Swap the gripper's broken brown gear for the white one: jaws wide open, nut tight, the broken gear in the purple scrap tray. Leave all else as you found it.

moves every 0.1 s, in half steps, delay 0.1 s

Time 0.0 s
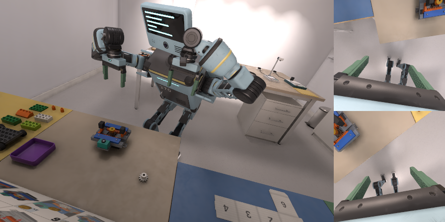C532 R446587433500600501415500553110e408566491 L527570407500600499415500552110e594552394

hold
R500494500 L502494501
R502480501e502480504 L502482501e504480505
R503464502e507462507 L501466503e504462508
R501452503499500502500e509452508 L501452503499500502500e505452511
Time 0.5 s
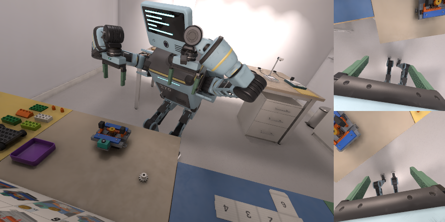C532 R446583433500600500415500552110e409564491 L527567407500600499415500552110e594550395

R499446502e510452507 L502446501e500452510
R500448500e511452505 L500448500e499452509
R501452498e508452506 L500452500e500452510
R500458500e508456506 L500456500e502456508
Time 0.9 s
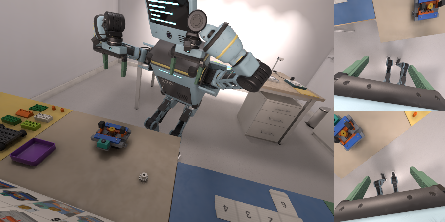C532 R446572433500600500415500553110e411553493 L527556407500600499415500553110e594540397

R500460500e507460505 L498460499e500458507
R499458497e507458505 L498460499e500456507
R499458497e507456505 L498458499e500456507
R498468499e505462506 L499466497e501460506
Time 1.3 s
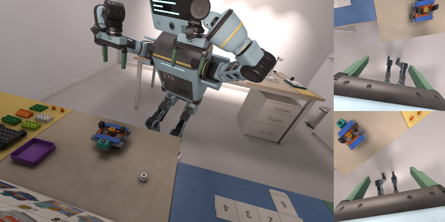C532 R446562433500600500415500553110e413543494 L527546407500600499415500552110e595530399

R498480499501500498500e501472506 L499480497e502470504
R498494499 L499494497501500498500e502488501
hold
hold
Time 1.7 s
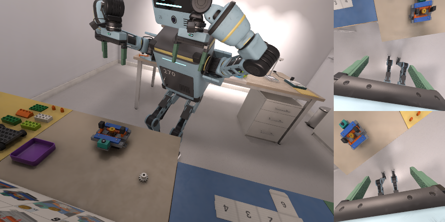C532 R446559433500600501415500552110e414537495 L527543407500600500415500553110e595524400

hold
R500498500
L500500500 B501500501
B509498508
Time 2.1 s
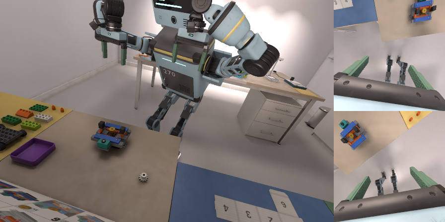C532 R446559433500600501415500552110e414538495 L527543407500600500415500553110e595524400

B521495520
B534492532
B545490542
B554489549
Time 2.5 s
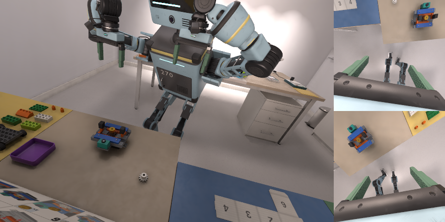C532 R445559419500600500411500546110e410537482 L528542398500600499411500547110e596524397

B559489554
B561488556
B560488556
B555489551
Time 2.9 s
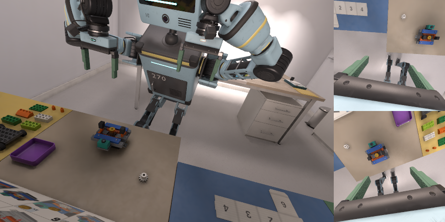C532 R447559384500600501405500531110e402537442 L532543377500600500405500531110e599524387

B548491545
B538492535
B526494525
B513497513
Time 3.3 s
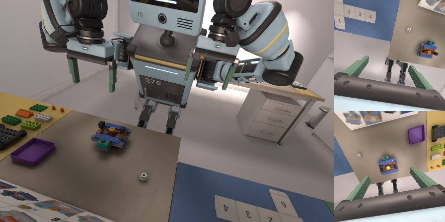C532 R453559357500600501402500519110e401537407 L538543361500600500402500519110e604524380

hold
hold
hold
hold
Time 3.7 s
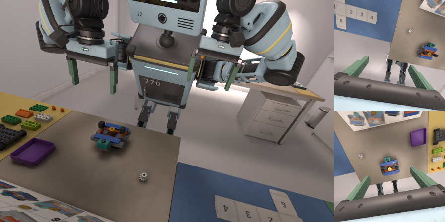C532 R454559356500600501402500518110e401537401 L539543361500600500402500518110e605524379

hold
hold
hold
R484512509500500500460e478498514 L481514504500508500460e491494499
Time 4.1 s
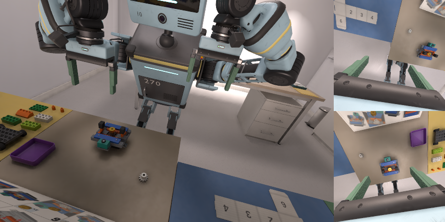C532 R454559356500600501402500518110e401537402 L539543361500600500402500518110e605524379

R466526518498500499460e457496531 L459530506500518500460e485490497
R446538529498500499460e437492549 L440542510500522500460e470498487
R433546537500500500460e430486563 L428550513499522502460e460510477
R429552539500500500460e432488570 L422558514501520503460e449516472
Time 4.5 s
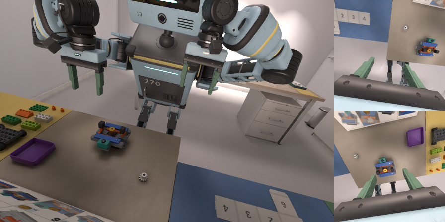C532 R445565360500600500402500518064e393537408 L529550362501600500405501530073e601523378

R429552539500500500471e436504568 L420560513502520501470
R427552539e444524561 L420560513500520500500
R427552539e445536562 L420558513500522500500
R428554538e451534564 L420558513500522500500
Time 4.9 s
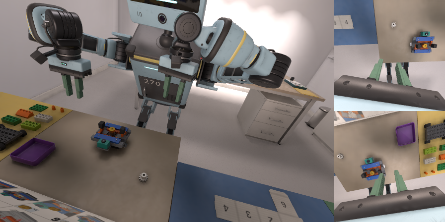C532 R429577369500600500402500518028e379538422 L512563365500600500410500544036e588526372

R428554538 L420558513499520502500
R428554540 L420560513499520502500
R429550539 L420556513499520502500
R431550537 L420560513500520500500
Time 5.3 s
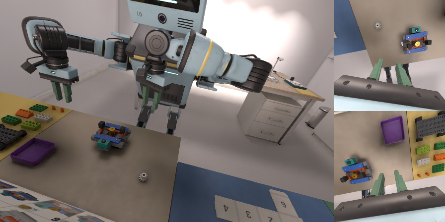C532 R414589377500600500402500518028e369545437 L494576368500600500419500558036e573532368

R435548535 L420560513500522500500
R446540529 L420560513499522502500
R462526520 L420558513499520502500e427528508
R482512509 L422558511500520500500e426524512
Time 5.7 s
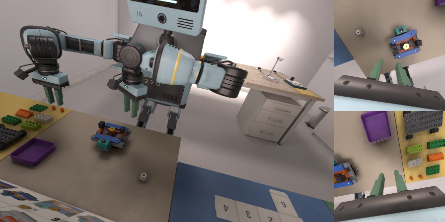C532 R401598384500600500402500518028e364551451 L477589371500600500429500570036e556539367

R495504504 L426554512502520501500
L442544511499520502500
R500500500 L458532508499520502500
L479514502499512502500
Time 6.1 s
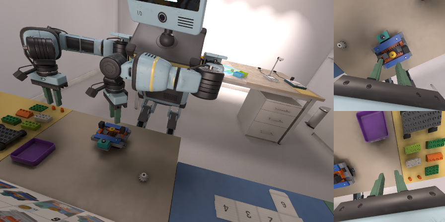C532 R400599385500600500402500518028e363551453 L463599374500600500440500580036e541544370

hold
hold
hold
L498518499
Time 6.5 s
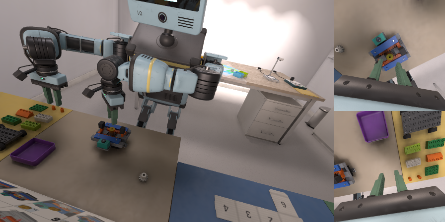C532 R400599385500600500402500518028e363551453 L461600374500600500443500582036e538546371

L497538501
L499552502
L500554500
L500544500
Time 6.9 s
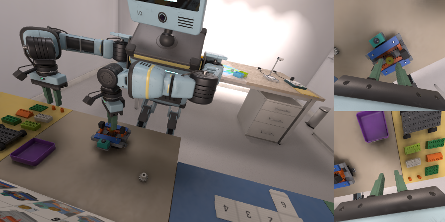C532 R400599385500600500402500518028e363551453 L461609374500600500443500582036e538549370

L500532500
L500516500
hold
hold
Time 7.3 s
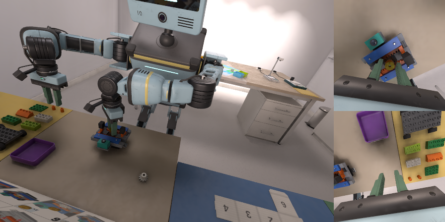C532 R400599385500600500402500518028e363551453 L461615374500600500443500582036e538553370

L500500500500498500464
hold
hold
hold
hold
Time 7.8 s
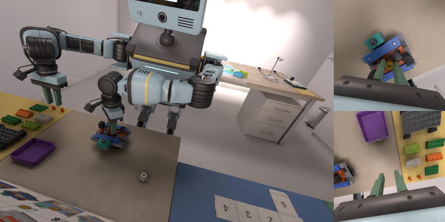C532 R400599385500600500402500518028e363551453 L461615374500600500442500582023e538553370

hold
L501500498500468500500
L501500498501432498500
L501500498501408498500
L501500498500396500500
